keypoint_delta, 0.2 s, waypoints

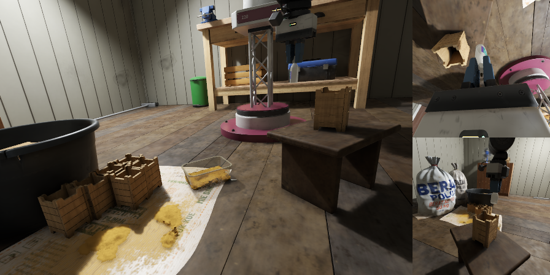R 259 -25 626, -1 100 0, -78 -1 63, 11. Camera 377, -3 29 96, 100 9 0

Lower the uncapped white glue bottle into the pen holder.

R553497474497500502504500496
